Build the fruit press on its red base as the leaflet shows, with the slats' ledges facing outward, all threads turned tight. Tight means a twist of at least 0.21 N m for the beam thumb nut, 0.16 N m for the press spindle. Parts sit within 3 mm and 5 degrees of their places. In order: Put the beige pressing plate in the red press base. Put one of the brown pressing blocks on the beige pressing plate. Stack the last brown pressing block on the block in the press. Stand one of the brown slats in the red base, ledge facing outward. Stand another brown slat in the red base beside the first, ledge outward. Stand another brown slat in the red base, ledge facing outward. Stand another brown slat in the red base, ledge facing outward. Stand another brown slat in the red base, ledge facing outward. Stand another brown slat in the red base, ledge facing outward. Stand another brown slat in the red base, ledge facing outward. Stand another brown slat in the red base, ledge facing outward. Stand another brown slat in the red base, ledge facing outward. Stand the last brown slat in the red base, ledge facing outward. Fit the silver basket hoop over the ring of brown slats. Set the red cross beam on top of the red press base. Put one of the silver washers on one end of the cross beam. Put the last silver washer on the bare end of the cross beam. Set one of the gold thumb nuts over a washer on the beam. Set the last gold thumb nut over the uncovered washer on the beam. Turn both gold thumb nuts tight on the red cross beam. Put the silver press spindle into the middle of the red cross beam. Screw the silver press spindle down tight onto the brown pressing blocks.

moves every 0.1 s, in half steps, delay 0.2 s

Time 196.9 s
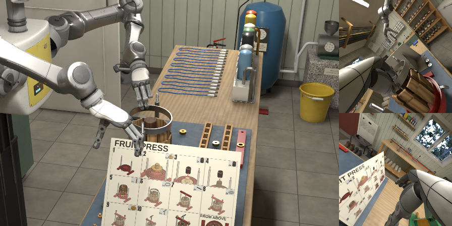C527 R470690568500600500598500481104t509490633i525612635m507613635r489613631e362605565 L483719691525591466493537593000t518453632i523438633m504440632r489456572e462661816

hold
L500500502498500498500
L500506502497500496500
L498508502
L498508500
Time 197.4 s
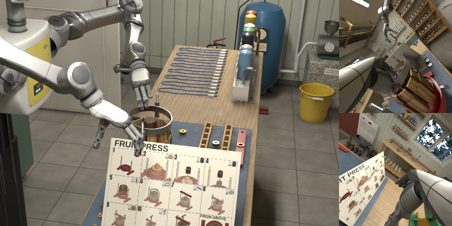C527 R470690568500600500598500481104t509490633i525612635m507613635r489613631e362605565 L484720690525590465494537593000t518453632i523438633m504440632r489456572e462662816

L498508500
L496508501
L496508501
L496508503
L498508502
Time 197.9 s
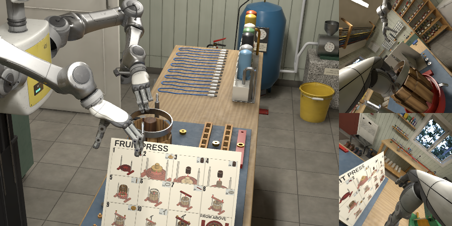C527 R470690568500600500598500481104t509490633i525612635m507613635r489613631e362605565 L484723690526590465494538592000t518453632i523438633m504440632r489456572e463665816

L496506503
L496506503
L496506503
L498506502
L498504502
